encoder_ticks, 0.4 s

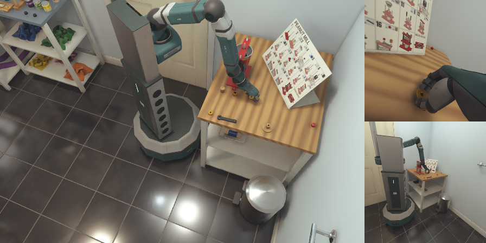R joints 66 58 107 -24 19, 314 -498 778, 20 3 -98, 16 -99 0, 22, tips 15 27 124, 24 64 125, 7 65 125. Torso joints 679. Base. Camera -533 -1038 2125, 28 43 -86, 78 -62 -6
2793,2705,3271,1778,2268,22,15,27,124,24,64,125,7,65,125,679,0,0,2048

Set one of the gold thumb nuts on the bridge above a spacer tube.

2789,2611,3264,1877,2267,8,16,40,121,23,58,123,6,58,123,679,0,0,2048
